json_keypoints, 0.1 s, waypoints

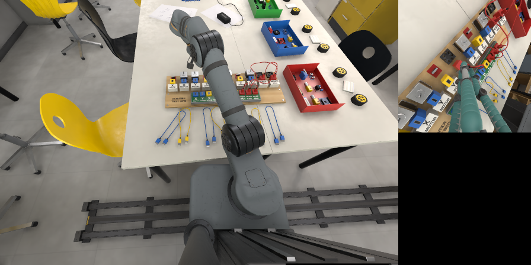R 674 77 97, 3 -55 -83, 6 -83 55, 15. Base. Head 0 63. Camera 3 169 699, 45 0 -89, 0 -100 0
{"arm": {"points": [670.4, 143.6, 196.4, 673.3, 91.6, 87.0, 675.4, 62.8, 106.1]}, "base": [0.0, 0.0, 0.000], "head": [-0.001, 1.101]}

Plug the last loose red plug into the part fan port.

{"arm": {"points": [669.8, 143.6, 193.4, 673.3, 85.5, 88.0, 674.4, 68.9, 99.1]}, "base": [0.0, -0.1, 0.000]}
